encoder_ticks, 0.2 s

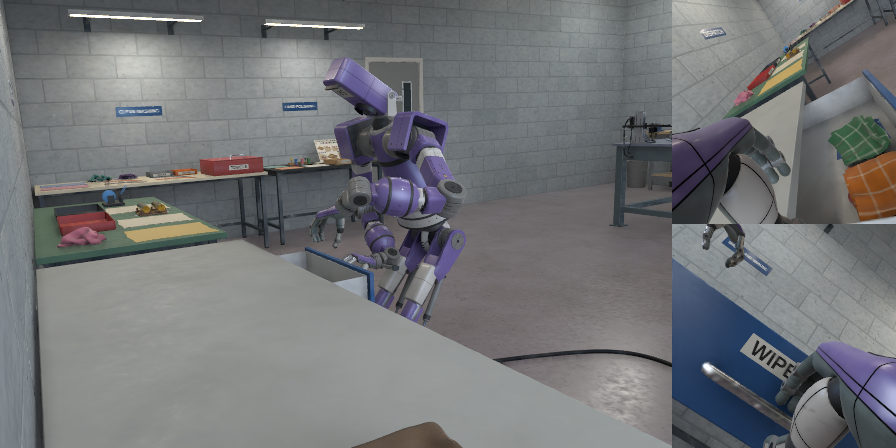R joints 13 23 -76 82 77 84 -56, 243 -53 666, 79 0 -61, 61 0 79, 33, tips 15 23 124, 21 71 125, 4 71 125, -13 71 122. L joints 45 55 -14 101 -81 71 125, 467 239 891, 8 -22 -97, -34 91 -24, 46, tips 15 -16 124, 21 -77 125, 4 -77 125, -12 -78 122. Torso joints 415. Base. Camera 1254 1748 1257, -47 -86 -18, -87 48 -5
2196,2310,1185,2976,2919,2999,1409,33,15,23,124,21,71,125,4,71,125,-13,71,122,2561,2677,1886,3199,1125,2851,3470,46,15,-16,124,21,-77,125,4,-77,125,-12,-78,122,415,0,0,2048

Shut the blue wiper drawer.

2200,2313,1186,2976,2924,2988,1411,28,16,26,124,21,67,125,4,70,125,-13,70,122,2561,2677,1886,3199,1125,2851,3471,46,15,-17,124,21,-77,125,4,-77,125,-12,-78,122,415,0,0,2048
